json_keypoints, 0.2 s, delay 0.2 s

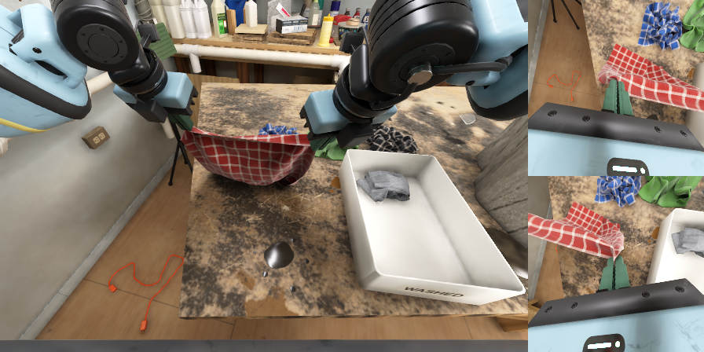R 478 -101 256, 44 13 -89, 28 -96 0, 2. L 550 165 252, 45 -9 -89, -20 -98 0, 2. Base. Head 0 47. Camera 184 0 483, 68 0 -73, 0 -100 0
{"right": {"points": [425.4, -116.6, 362.6, 475.2, -90.6, 256.0, 481.2, -111.5, 255.9]}, "left": {"points": [495.9, 176.3, 358.4, 548.0, 154.5, 252.0, 552.3, 175.7, 251.9]}, "base": [0.0, 0.0, 0.000], "head": [0.000, 0.821]}

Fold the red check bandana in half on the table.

{"right": {"points": [423.7, -133.9, 417.7, 475.6, -110.8, 311.5, 480.3, -130.2, 311.5]}, "left": {"points": [464.3, 159.9, 414.6, 517.8, 141.5, 308.3, 520.8, 161.3, 308.2]}, "base": [-0.1, 0.0, 0.000], "head": [0.000, 0.823]}
